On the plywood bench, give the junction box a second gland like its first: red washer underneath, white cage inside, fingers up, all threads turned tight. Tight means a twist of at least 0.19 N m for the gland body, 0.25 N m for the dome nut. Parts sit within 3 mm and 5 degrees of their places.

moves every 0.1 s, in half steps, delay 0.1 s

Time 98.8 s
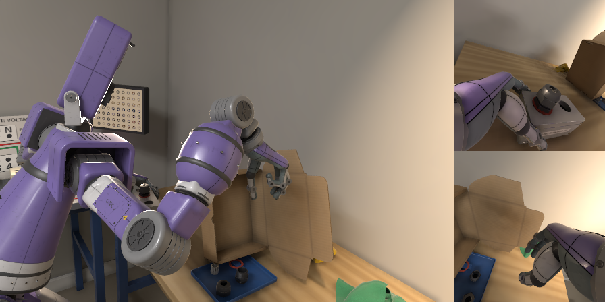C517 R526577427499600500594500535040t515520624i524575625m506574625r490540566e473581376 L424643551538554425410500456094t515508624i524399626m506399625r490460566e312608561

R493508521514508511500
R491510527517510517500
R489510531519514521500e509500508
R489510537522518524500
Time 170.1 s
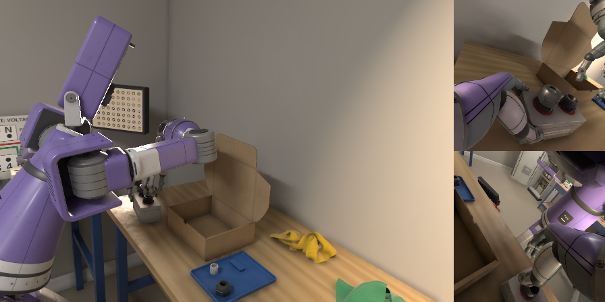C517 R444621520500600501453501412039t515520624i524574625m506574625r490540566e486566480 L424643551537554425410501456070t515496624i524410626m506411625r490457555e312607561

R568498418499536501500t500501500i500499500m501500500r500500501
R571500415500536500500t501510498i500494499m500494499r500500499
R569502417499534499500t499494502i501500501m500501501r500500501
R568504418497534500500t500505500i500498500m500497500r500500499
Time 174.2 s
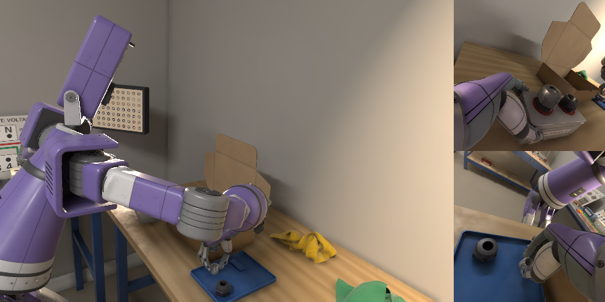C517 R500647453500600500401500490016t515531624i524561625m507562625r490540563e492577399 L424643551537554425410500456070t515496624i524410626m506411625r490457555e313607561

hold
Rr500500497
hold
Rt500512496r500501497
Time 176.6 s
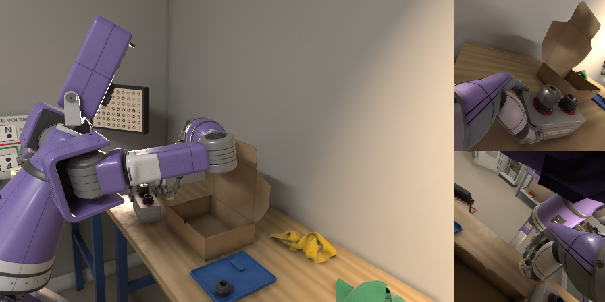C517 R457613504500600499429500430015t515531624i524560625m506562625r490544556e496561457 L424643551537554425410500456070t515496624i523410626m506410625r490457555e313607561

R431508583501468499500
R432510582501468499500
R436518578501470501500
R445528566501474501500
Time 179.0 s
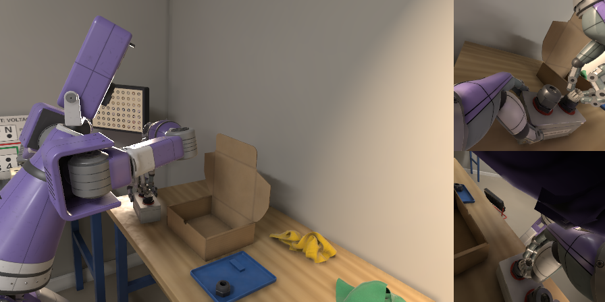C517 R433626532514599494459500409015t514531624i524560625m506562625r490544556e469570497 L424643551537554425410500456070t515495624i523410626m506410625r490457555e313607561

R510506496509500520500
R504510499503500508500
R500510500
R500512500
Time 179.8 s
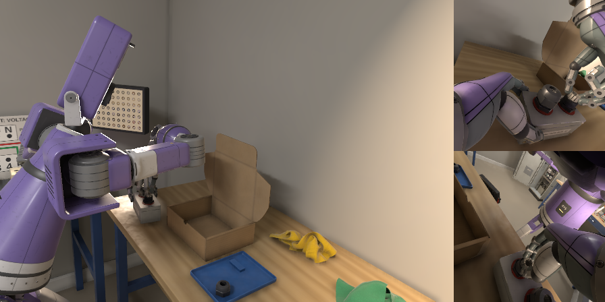C517 R434628531500600500459500409015t514531624i523560625m506562625r490544556e475573493 L424643551537554425410500456070t515495624i523410626m506410625r490457555e312607561

Rt500501500i500501500m500499500
Rt500499500m500501500
Rt500499500i500502500m500502500
Rt500499499i500502500m500503500
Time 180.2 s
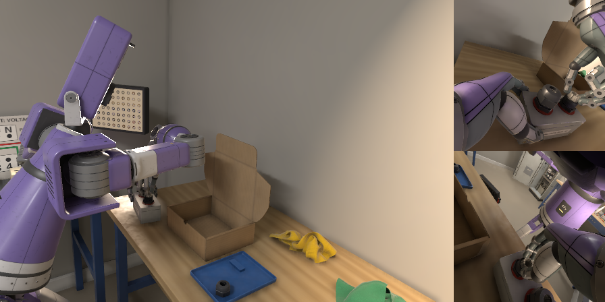C517 R434628531500600500459500409019t514528624i524561625m506562625r490544556e475573493 L424643551537554425410500456070t515495624i523410626m506410625r490457555e313607561

Rt500498499i500503500m500504500
Rt500497500i500503500m500506501
Rt500498500
R500498500i500504500r500498504
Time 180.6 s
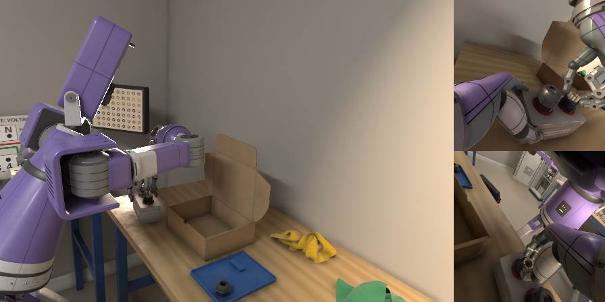C517 R434628531500600500459500409025t514526624i524564625m506568625r490544556e475573493 L424643551537554425410500456070t515495624i523410626m506410625r490457555e312607561

R500492500t501500500r500497506
R500482500t501500501r500497507
R500474500m500499500r500499505
R510474487500506500500r500500504
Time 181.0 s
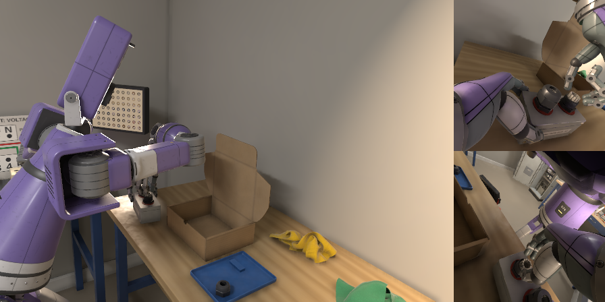C517 R434626531500600500459500409028t515525624i524568625m506569626r490540563e475572492 L424643551537554425410500456070t515495624i523410626m506410625r490457555e312607561

R528478463500518500500
R548488438500530500500
R561494420500536500500r500500501
R568498410499540501500t500495500i500505501m500505500
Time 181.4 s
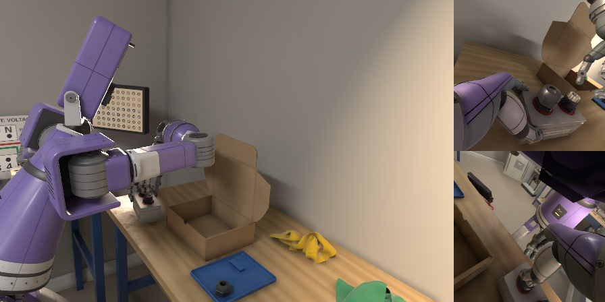C517 R441622522500600501446501416028t515525625i524568625m506568626r490540565e483570484 L424643551537554425410500456070t515496624i523410626m506410625r490457555e312607561

R565498410499542501500t500491500i500509501m500509500
R565500410499542501500i500508500
R566502411499542499500e540496363
R568504410497542500500e526496367
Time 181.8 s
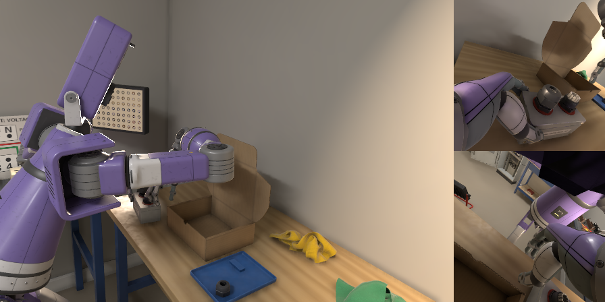C517 R455622503500600501423500436044t515517625i524576626m506576626r490540566e497570458 L424643551537554425410500456070t515495624i523410626m506410625r490457555e312607561

R566504411499540501500
R565504410500540500500
R568504407499542499500
R566506411497542500500
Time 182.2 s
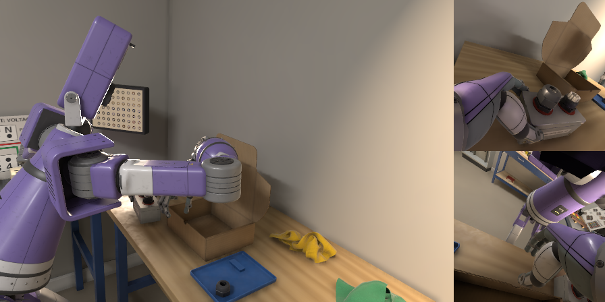C517 R468623485500600501408500461045t515517625i524577625m506577626r490540566e500570429 L424643551537554425410500456070t515495624i523410626m506410625r490457555e312607561

R568508410499542501500
R566508411500540500500
R568510410499542499500
R566512411499542499500
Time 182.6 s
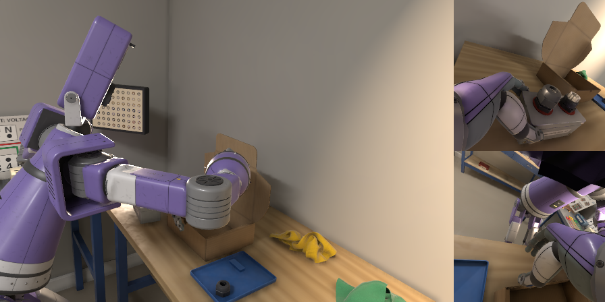C517 R482624466500600501400500491045t515517625i524577625m506577626r490540566e494573404 L424643551537554425410500456070t515495624i523410626m506410625r490457555e312607561

R565514410499540499500
R566518411500540500500
R565522413500540500500
R561530417499538499500
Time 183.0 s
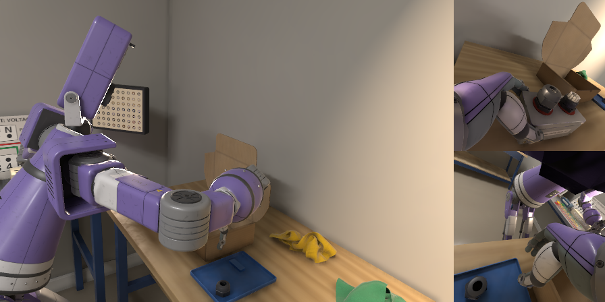C517 R496628447499600501402499521045t515517625i524577625m506577626r490540566e484574387 L424643551537554425410500456070t515496624i523410626m506410625r490457555e312607561

R551538430499532499500
R539544448499524499500
R521544473499512499500
R507530493499504499500
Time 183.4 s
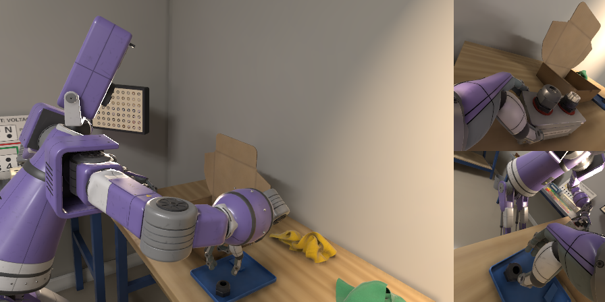C517 R506635434500600500409500540046t515517625i524577625m506577626r490540566e478575380 L424643551537554425410500456070t515495624i523410626m506410625r490457555e312607561

R501516499
hold
R501500501500500500500
hold
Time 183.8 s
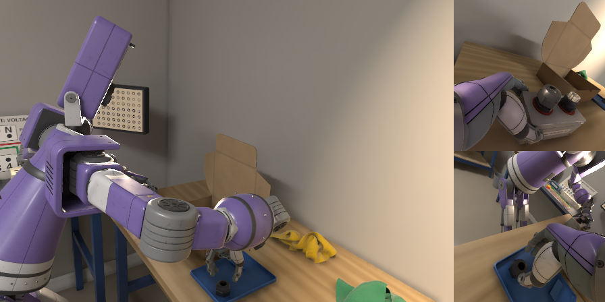C517 R506638433500600500409500541046t515517625i524577625m506577626r490540566e478576380 L424643551537554425410500456070t515495624i523410626m506410625r490457555e312607561

hold
hold
R497510500
R497524500
R499534499
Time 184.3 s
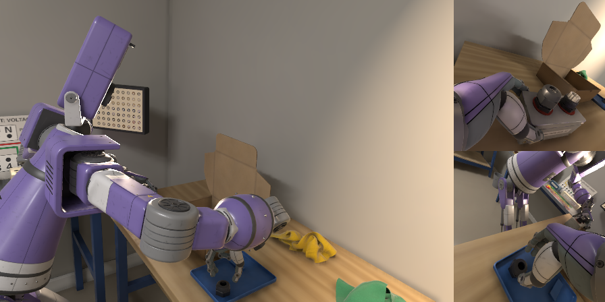C517 R506640433500600500409500541046t515517625i524577625m506577626r490540566e478576380 L424643551537554425410500456070t515495624i523410626m506410625r490457555e312607561

R501536499
R500530500
R500520500
R500510500
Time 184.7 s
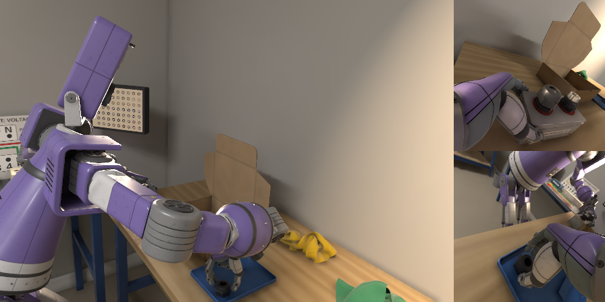C517 R506646433500600500409500541046t515517625i524577625m506577626r490540566e479577381 L424643551537554425410500456070t515496624i523410626m506410625r490457555e312607561

hold
hold
Rt500505500i500497500m500496500
Rt500507500i500495500m500494500
Ri500495500m500494500
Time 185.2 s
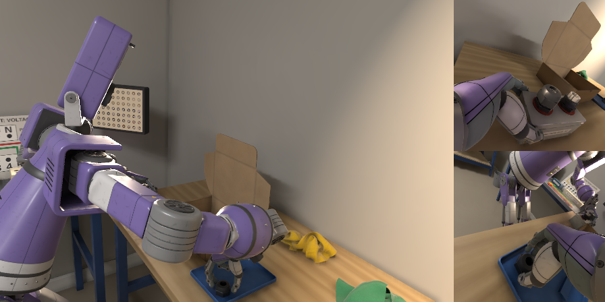C517 R506647433500600500409500541044t515518625i524576625m506576626r490540566e479577381 L424643551537554425410500456070t515495624i523410626m506410625r490457555e312607561

Rt500505500i500495500m500494500
Rt500500499i500495500m500499500
Ri500495500m500500499
Rt501509498i500497499m500495498r500500499
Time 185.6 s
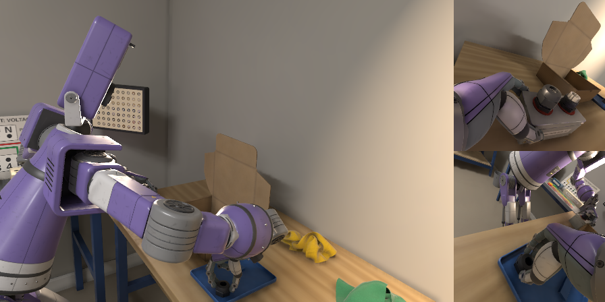C517 R506647433500600500409500541034t515522625i524570626m506571626r490540566e479577381 L424643551537554425410500456070t515495624i523410626m506410625r490457555e312607561

Rt502518496i499495498m500491497r500500497
Rt501515498i499497499m500494499
Rt501515497i499494499m500493498r500500497
Rt501515497m499492498r500500497
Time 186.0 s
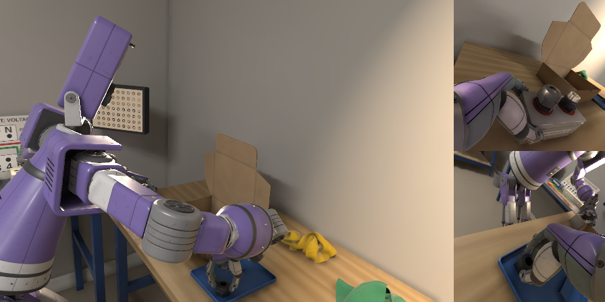C517 R506647433500600500409500541031t515524624i524570625m506570625r490540564e479577381 L424643551537554425410500456070t515495624i523410626m506410625r490457555e312607561

Ri499493498
Rm500491497r500500497
R500496500
R499478501r500501497
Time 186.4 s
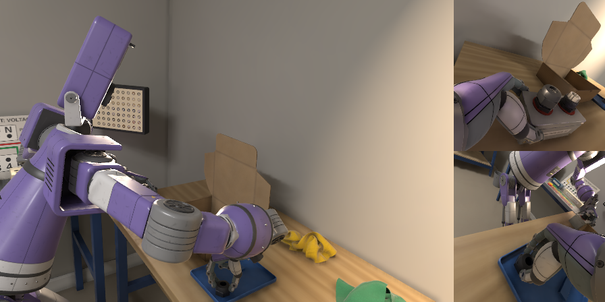C517 R506647433500600500409500541031t515524624i524570625m506570625r490540560e479577381 L424643551537554425410500456070t515495624i523410626m506410625r490457555e312607561

R497454506500498500500
R486430520500490500500
R472420540500482500500r500501498
R456426560500472500500t501516496i499493499
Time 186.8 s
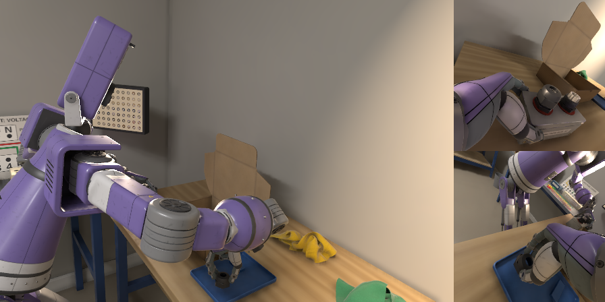C517 R505639435500600500408500539031t515524624i524570625m506569625r490541557e478576380 L424643551537554425410500456070t515495624i523410626m506410625r490457555e312607561

R446444573499466501500t501518495i499492498m499490496r500501499e533488535
R442458583499462501500t501520494i499491498m499489496r500501500e543482547
R438468587501460501500t501518495i499492498m500490496e546484561
R436476586501460501500t501515496i499493499m500491497
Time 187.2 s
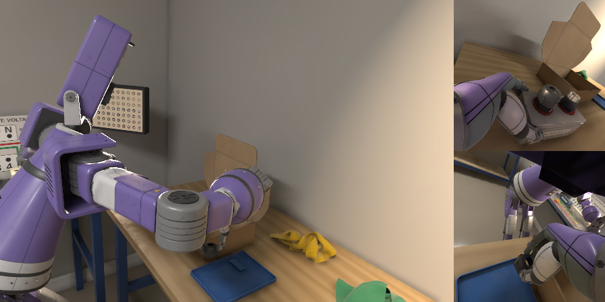C517 R494626449501600500401501517030t515524624i524569625m506569625r490543556e484573387 L424643551537554425410500456070t515495624i523410626m506410625r490457555e313607561

R435478587501460501500t502517496i499492499m500490497
R434482592500460500500t502515496i499493498m500491497
R435486593500460500500t502518496i499492498m500490497
R435488590501460501500t501516496i499493498m500491497e537488617
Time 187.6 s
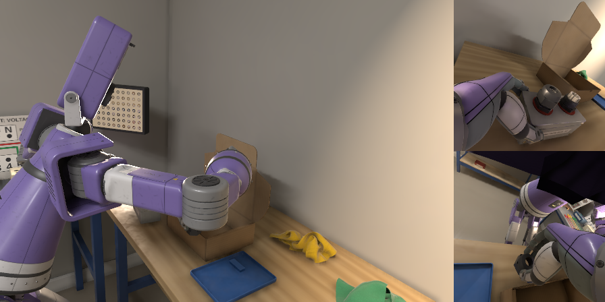C517 R481621468501600500401501488030t515524624i524569625m506569625r490543556e494571403 L424643551537554425410500456070t515496624i523410626m506410625r490457555e313607561

R434488592501458501500t501518495i499492498e529484625
R435490590501458501500t502520495i498491498m500489496e518484631
R434492592501458501500t502521494
R435496590500460500500
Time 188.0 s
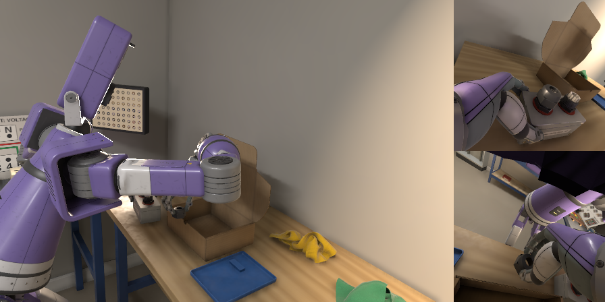C517 R467619486500600500409500459030t515524624i524569625m506569625r490543556e500568429 L424643551537554425410500456070t515495624i523410626m506410625r490457555e313607561

R437494589500460500500
R435496590501460501500
R434498592501458501500
R434498592501458501500t502518495i499492498m500490496
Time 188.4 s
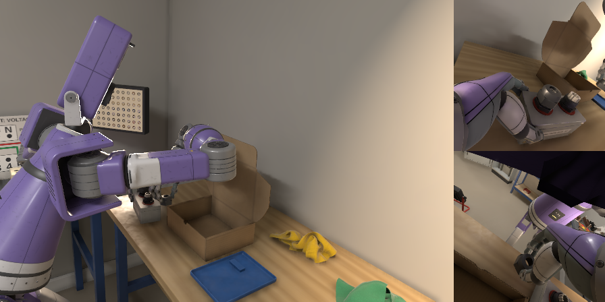C517 R454618505500600499425500434030t515524624i524569625m506569625r490543556e497567458 L424643551537554425410500456070t515495624i523410626m506410625r490457555e313607561

R434500589500458500500t502521495i499491498m500489496
R439502583501462499500
R445504575501466499500e427486590
R461506554503476500500t502521494e443484562
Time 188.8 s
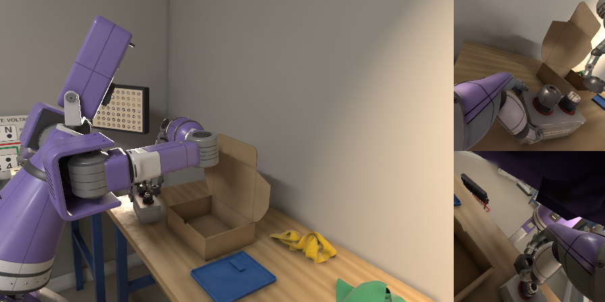C517 R440618523500600499447499415030t515524624i524569625m506569625r490543556e483568483 L424643551537554425410500456070t515495624i523410626m506410625r490457555e313607561

R475508534503484500500
R490506516t502517495i499492498m500490496
R497502506t502514497i499494499m500491497
hold
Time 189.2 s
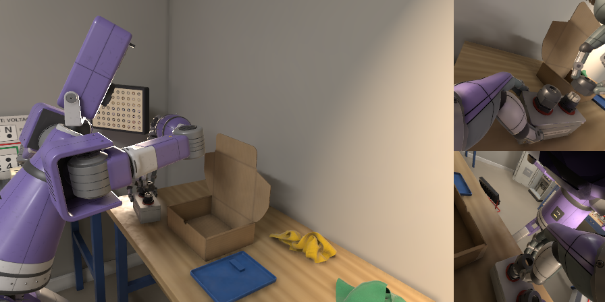C517 R434619532500600500459500409030t515524624i524569625m506569625r490543556e474566493 L424643551537554425410500456070t515495624i523410626m506410625r490457555e312607561

R500500500
R500502500t502517495i499493498m499490496
R499512499t502519495i499492498 Li500515500m499516497
R497522497t502520495m500489496
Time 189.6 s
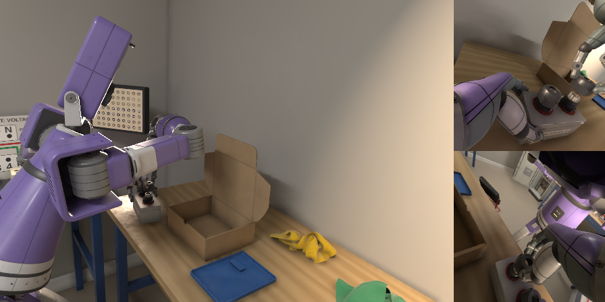C517 R434619532500600500459500409030t515524624i524569625m506569625r490543556e474566493 L424643551537554425410500456070t515495624i523410626m506410625r490457555e312607561

R499524499
R500524500i498491498
R500522500
R500520500
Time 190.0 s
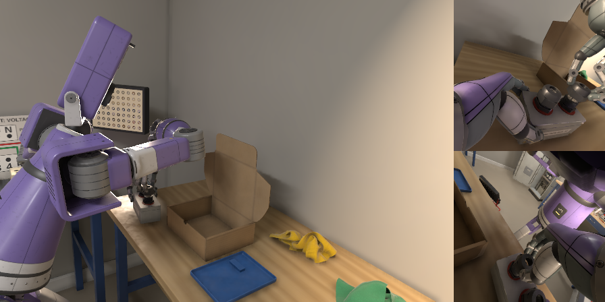C517 R434624532500600500459500409030t515524624i524569625m506569625r490543556e475569493 L424643551537554425410500456070t515495624i524410626m506411625r490457555e312607561

R500516500
R500512500500506500500
R500506500500544500500
R500506500500588500500t502523494i499490498m499488496
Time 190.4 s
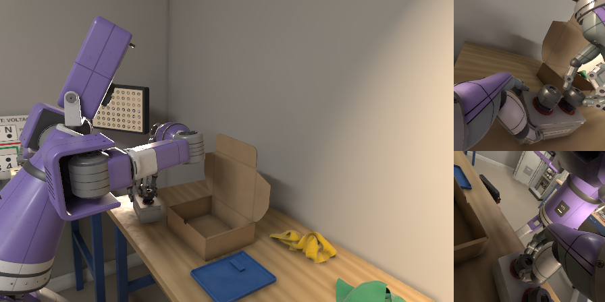C517 R434627532500600500457500410030t515524624i523569625m506569625r490543556e475571493 L424643551537554425410500456070t515495624i524410626m506410625r490457555e312607561

R501506501500612500500t502525492i499489497m499487495
R501506501499616501500t503528491i498488497m500485494
R501504501499616501500
R501504501501616501500e551474413
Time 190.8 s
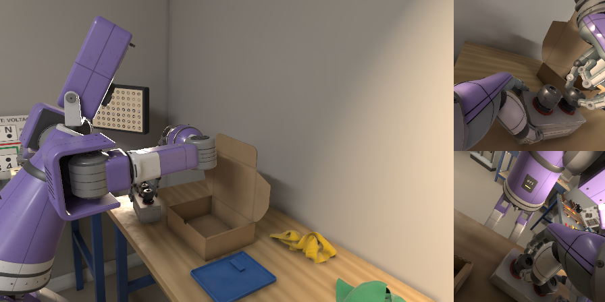C517 R434627532501600500409501458030t514525624i524569625m506569625r490543556e485571481 L424643551537554425410500456070t515495624i524410626m506410625r490457555e313607561

R501506501501618501500m499485494
R501504501500610503500
R501500501500572503500
R501496501
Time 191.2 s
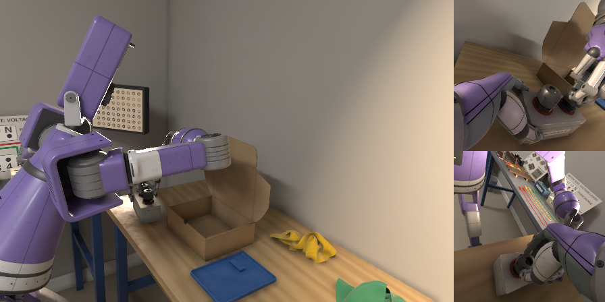C517 R434627532501600500406501535030t515525624i524569625m506569625r490543556e494563464 L424643552537554425410500456070t515495624i524410626m506410625r490457555e313607561

R500496503
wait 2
Rt502521494i499491498m500489496
Rt501507499i500497500m500496499
Rt500499500i500501500m500501500
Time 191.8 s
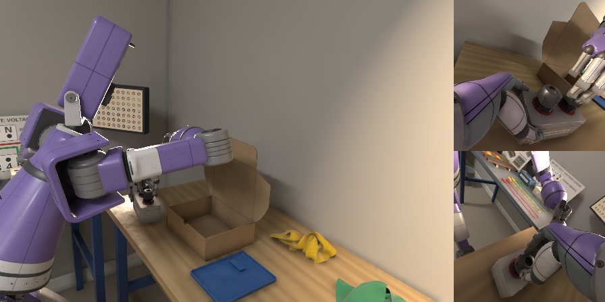C517 R434627532500600500412500547031t515523625i524570626m506569625r490543556e494560462 L424643552537554425410500456070t515495624i524410626m506410625r490457555e312607561

Rt500499500
Rt500499500i499502500m500502500
Rt500499500i500502500m500503500
Rt499497500i500504500m500504500
Rt499497499i500502500
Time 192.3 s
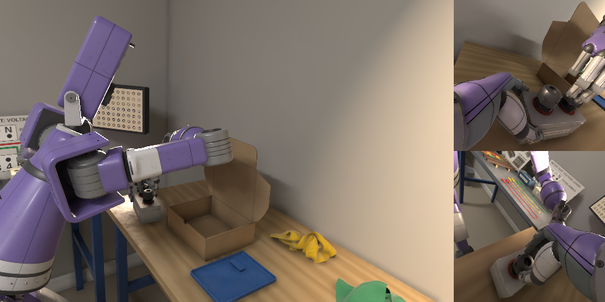C517 R434626532500600500412500547037t515520625i523572625m506572625r490543556e494560462 L424643551537554425410500456070t515495624i524410626m506410625r490457555e313607561

Rt500498499m500501500
Rr500498504
R501500499500494500500t500501500r500497506
R501502499500456500500m500501500r500498507
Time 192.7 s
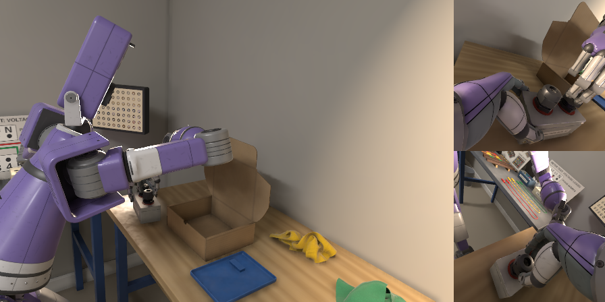C517 R434626532500600500412500547041t515518624i523574625m506574625r490542558e494560462 L424643551537554425410500456070t515495624i524410626m506410625r490457555e313607561

R500502497500414500500r500499505
R499502499500390500500i500501500r500500504
R500500500500386500500
R499500501499386499500
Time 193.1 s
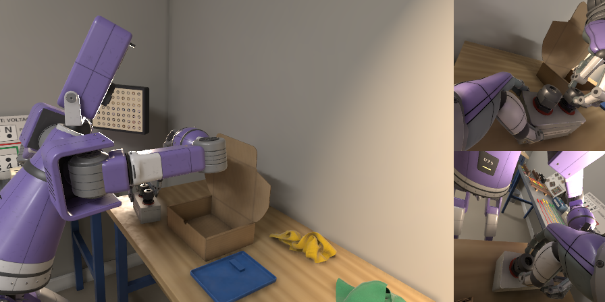C517 R434627532500600501401500489040t515519624i523574625m506575625r490540565e491569471 L424643551537554425410500456070t515495624i524410626m506410625r490457555e312607561

R499500501499384499500
R499500501499384499500
R500500500499384499500
R500500500500384497500
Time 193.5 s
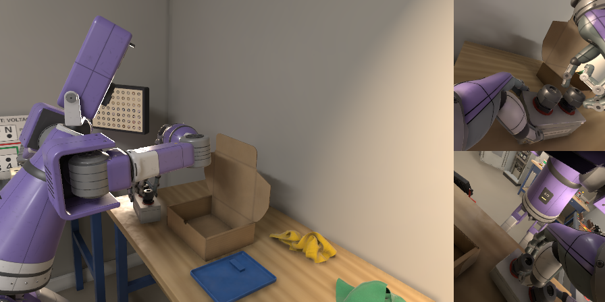C517 R434627532499600500440500420040t515519624i523575625m506575625r490540566e480572488 L424643551537554425410500456070t515495624i524410626m506410625r490457555e313607561

R500500500500384497500
R501500499500384497500
R501500499501386499500e466474523
R500500500501384499500
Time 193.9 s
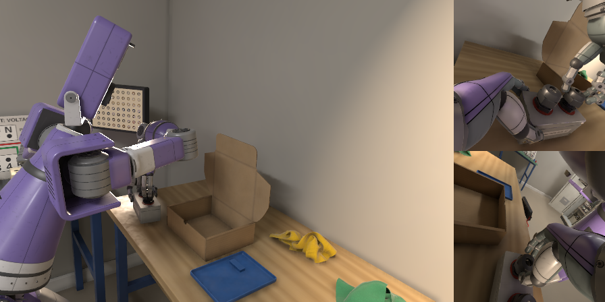C517 R434627532499600500518500402040t515519624i523575625m506575625r490540566e469570498 L424643551537554425410500456070t515495624i524410626m506410625r490457555e313607561

R501500501501384499500
R501500501500386500500e496468499
R500500500500384500500t500502500i500497500m501498500
R500500500500388500500t500504500i500495500m501495500
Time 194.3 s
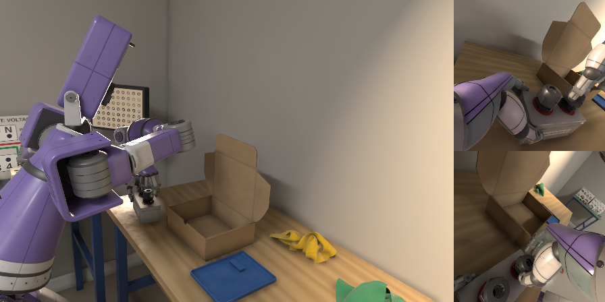C517 R434627532500600500585500448040t515519624i523575625m506575625r490540566e466564499 L424643551537554425410500456070t515495624i524410626m506410625r490457555e313607561

R500500500500396500500t500504500i500495500e526484475
R500500500500432500500t500504500i500495500m500495500e528506480
Rt500499500i500495500m500501500
R500500500t500504499i500498499m500499499
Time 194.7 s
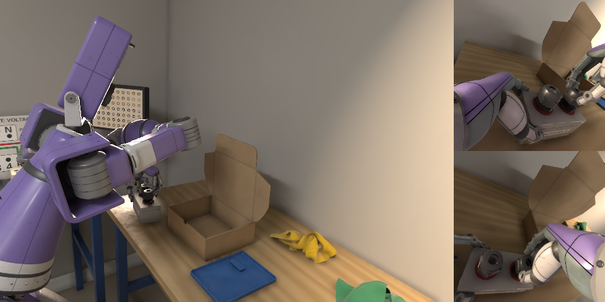C517 R434627532500600500600500505033t516522624i523569626m507570625r490540566e471560495 L424643551537554425410500456070t515495624i524410626m506410625r490457555e312607561

R500500500500508500500t500513497i499495498m499495498r500500498
R500500500500546500500t501521495i499491497m499491497r500500497
R500500500500588500500t501521495i499490498m499490497r500500497
R500500500499610499500m500490497r500500497e472516523
